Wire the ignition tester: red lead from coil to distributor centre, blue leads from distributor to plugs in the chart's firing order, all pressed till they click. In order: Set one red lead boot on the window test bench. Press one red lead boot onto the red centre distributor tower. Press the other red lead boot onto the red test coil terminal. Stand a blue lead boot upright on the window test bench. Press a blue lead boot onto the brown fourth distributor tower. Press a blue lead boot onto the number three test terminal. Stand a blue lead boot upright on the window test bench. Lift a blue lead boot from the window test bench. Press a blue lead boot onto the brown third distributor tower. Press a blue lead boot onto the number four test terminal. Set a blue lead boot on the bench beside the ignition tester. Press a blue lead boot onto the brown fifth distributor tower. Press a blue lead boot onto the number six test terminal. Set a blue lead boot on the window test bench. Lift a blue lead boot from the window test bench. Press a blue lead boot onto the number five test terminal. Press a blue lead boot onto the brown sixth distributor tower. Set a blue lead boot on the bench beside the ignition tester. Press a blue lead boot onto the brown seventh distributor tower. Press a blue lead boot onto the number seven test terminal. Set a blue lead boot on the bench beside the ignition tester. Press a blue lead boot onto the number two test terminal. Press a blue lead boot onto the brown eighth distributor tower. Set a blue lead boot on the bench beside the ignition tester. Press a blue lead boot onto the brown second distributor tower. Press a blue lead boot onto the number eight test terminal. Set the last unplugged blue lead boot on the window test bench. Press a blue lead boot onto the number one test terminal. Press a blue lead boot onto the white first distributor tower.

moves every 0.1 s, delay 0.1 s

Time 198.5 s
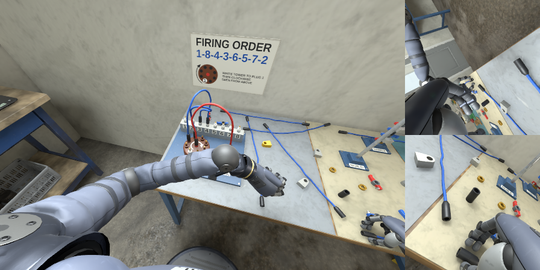C548 R642654271493600502526499597020t515529624i523564626m506565625r490540566l479539560e595613183 L556618306571546552458469585028t515475624i524431626m506431625r490459566l478461560e440612299

Rt500504500i500494500m500495500
Rt500499500i500494500m500495500
Ri500499499m500494500
Rt500502500i500497499m500499500
Rt501513497i499495498m500497498r500500499l500500499
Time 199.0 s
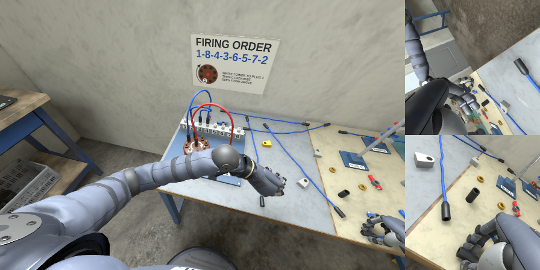C548 R642654271493600503526499597015t515529625i524559626m507559626r490540566l479539560e595613183 L556618306571546552458469585028t515475624i524431626m506431625r490459566l478461560e440612299

Rt502522493i499490497m499494496r500500497l500500497
Rt502525491i498488496m499490495l501500497
Ri498487495r500500497
Ri497487495r500500497l501501498
Rl501500498
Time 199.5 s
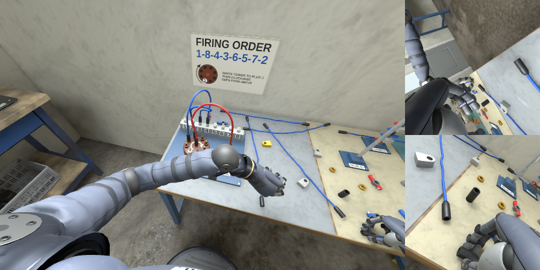C548 R642654271493600502526500597011t515533624i525558626m506560625r490540563l479539557e595613183 L556618306571547552458469585028t515475624i524431626m506431625r490459566l478461560e440612299

Rr500500497l500500498
Rt503523491r500500497l500500498
hold
Rr500501497l500501498
hold
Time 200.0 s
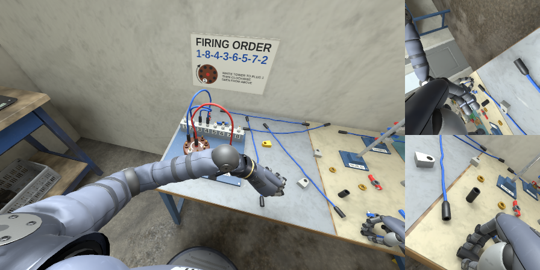C548 R642654271493600502526500597011t515533624i524558626m506560625r490540559l479540553e595613183 L556618306571546552458469585028t515475624i524431626m506431625r490459566l478461560e440612299

hold
Rr500501499l500501499
hold
hold
Rr499501499l500501499
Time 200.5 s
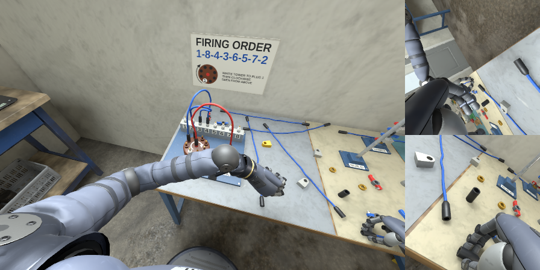C548 R642654271493600502526500597011t515533624i524558626m506560625r490541557l478541552e595613183 L556618306571546552458469585028t515475624i524431626m506431625r490459566l478461560e440612299

R500500500500499500500 Lt500505500i500496500m500496500
R500496499 L500501501500501501500t500513500i500488500m500488500
R500491499501500502500 L500502502t500518500i500483500m500483500
R500486498502500504500 L500503502499501501500t500514500
R500482497503500505500 L499504501499502501500
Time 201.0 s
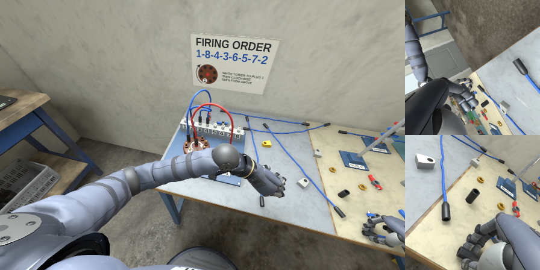C548 R641652271491600503525499597011t515533624i524558626m506560625r490542556l478542551e595612182 L556618306571547552459469586056t515489624i524417626m506417625r490459566l478461560e440612300

R500479496504500507500 L499503501
R499476495504500509500 L499503501500501501500
R499472495505499510500 L498503501500502502500
R498468494506499512500 L498503501499502502500
R497463494507499514500 L497503501
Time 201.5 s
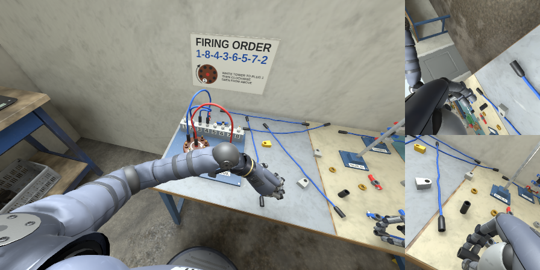C548 R641639269476596511525495597011t514533624i524558626m506560625r490542556l478542551e598610181 L555620307572549549463468587064t515493624i524414626m506413625r490459566l478461560e439610301

R499459494508499515500 L497503500500501501500
R500457494508499516500 L497502499500501501500
R500458494508499517500 L497501499
R499457495508499517500t505523491r500501500 L496499499
R498454496508499516500 L496498498
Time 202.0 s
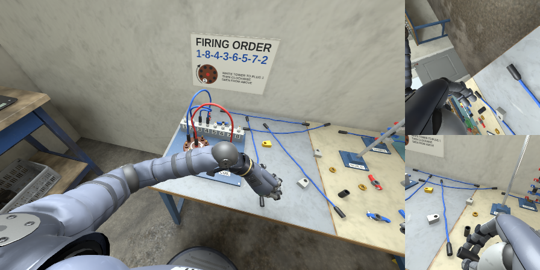C548 R639616266449583524526488596011t514533624i524558626m506560625r490542556l478542551e603607184 L554621306572551548464468588064t515493624i524414626m506413625r490459566l478461560e438610301

R497452497507498515500 L496499498
R497451498507497514500 L496499498
R497449499507497514500 L496499498
R496449500506497513500 L496499498
R494451500506496511500 L495499498
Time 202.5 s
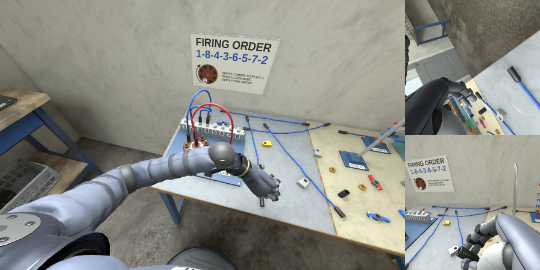C548 R637589265429563532526482595011t515533624i524558626m506560625r490543556l478542551e611602188 L552621305572551548464468588064t515493624i524414626m506413625r490459566l478461560e436610301

R491454500506495510500 L495498498500501500500
R487460500506495510500 L495498498
R484467500506495509500 L496499498
R481474501506496508500 L495499498500500501500
R479479502506496508500 L494499498
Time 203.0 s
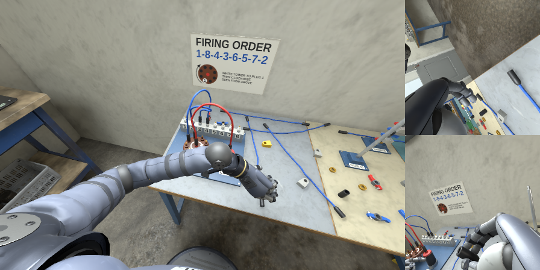C548 R630567265417546531522476595011t516533624i524558626m506560625r490543556l478542551e614600192 L549620304572551547465468588064t515493624i524414626m506413625r490459566l478461560e434610301

R477484504507495507500 L494499498499499502500
R476487506507495506500e494509503 L494499497
R476489509506496506500 L494497496499499502500
R477490510505496505500 L493497495499498503500
R479490513505496505500 L492496495499497503500
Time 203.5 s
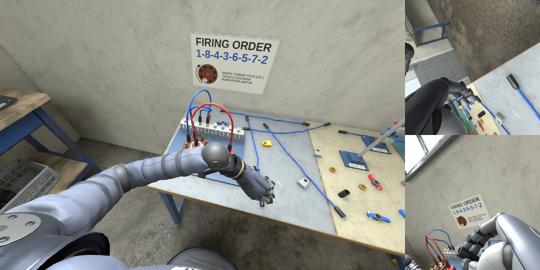C548 R618558268410532528517467593011t516533624i524558626m506559625r490543556l478542551e611605195 L546619303569554547465468588064t515493624i524414626m506413625r490459566l478461560e433609301

R481488516505496505500 L492496495499496503500
R483484518505496504500 L492496495499496503500
R486481520505495503500 L493496495499496503500
R488478521504495503500 L493495494499496503500
R490475522503495503500 L493495494499497503500
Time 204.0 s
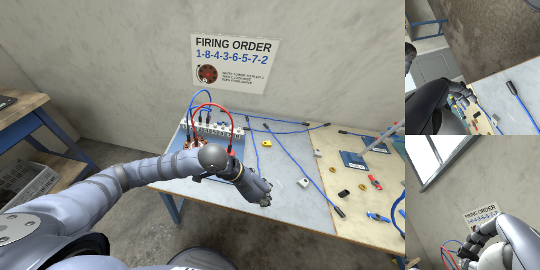C548 R608550277405523522512460591011t516533624i524558626m506559625r490543556l478542551e614604203 L542617300563559551460468586064t515493624i524414626m506413625r490459566l478461560e433609301

R490475522503495502500 L494496495500497502500
R489476522503495502500 L495496496
R487477522503494503500 L495496496500498500500
R485479522502494503500 L495496497500499499500
R482481521502493503500 L496498498500500498500
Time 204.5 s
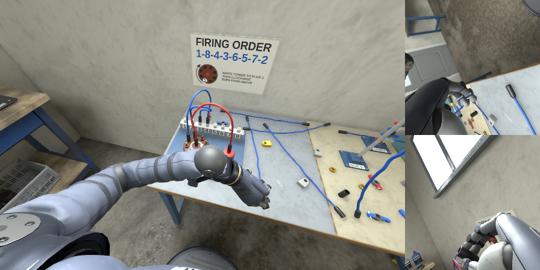C548 R601536290402517511503456590011t516533624i524558626m506559625r490543556l478542551e621596214 L538615298559560554457467584064t515493624i524414626m506413625r490459566l478461560e432609301

R479483521502493503500 L497500499501501497500
R476487520502493504500e503494522 L498503499502501496500
R475492518502492504500e499498522 L499506500502502495500
R475495514502492504500 L500509501502502495500
R477497511501493503500 L501511501502502496500
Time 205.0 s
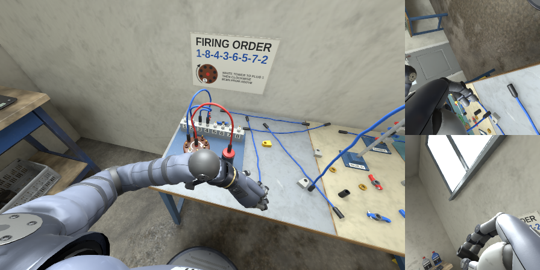C548 R589529300401511497492452588011t516533624i524558626m506559625r490543556l478542551e622593227 L538617297565554554457468584064t515493624i524414626m506413625r490459566l478461560e427611298

R479500507501494503500 L503512502502502496500
R481502503501494503500t502523491 L505513503501502496500e495506491
R484504498501495503500 L507515503501502496500
R487506494501496502500 L508516503501502497500
R491508489500497501500 L509517505501502498500
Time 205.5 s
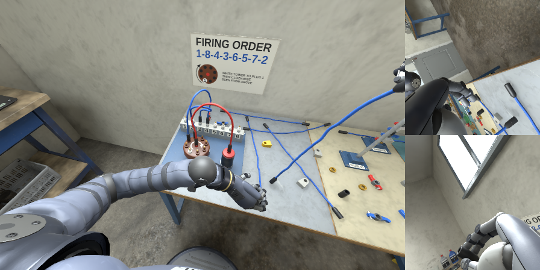C548 R579531300401506487486450586011t516533624i524558626m506559625r490543556l478542551e619597231 L541624299570548553458469585064t515493624i524414626m506413625r490459566l478461560e424614294

R494509485500498501500 L511518505
R498508481 L513516505500500499500
R500506479 L513514506
R501506479 L513513506
R501506480 L513512506
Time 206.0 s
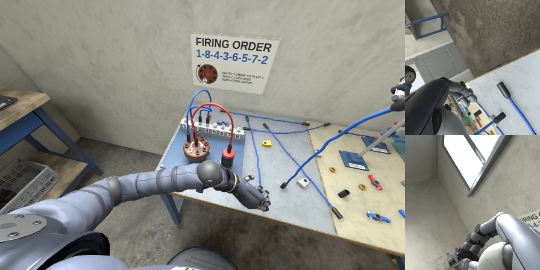C548 R578535290401505486485450585011t516533624i524558626m506559625r490543556l478542551e616602223 L548632302571547552458469585064t515493624i524414626m506413625r490459566l478461560e428615293

R501506481e498504482 L512512506
R501505483e498504485 L511511505
R501504485 L510509504
R500503487 L508507504
R500503490 L506507504
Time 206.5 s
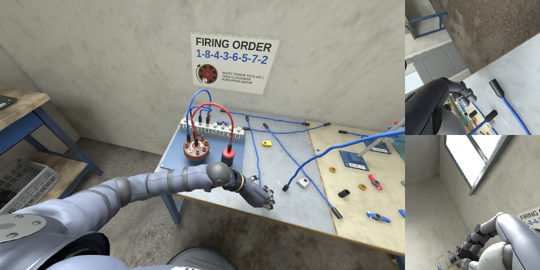C548 R578537282401505485485450585011t516533624i524558626m506559625r490543556l478542551e614605215 L553637305571547552458469585064t515493624i524414626m506413625r490459566l478461560e434616294

R500503492 L506506503
R500502493 L505503502
R500501495500499500500 L503502501
hold
R500500500
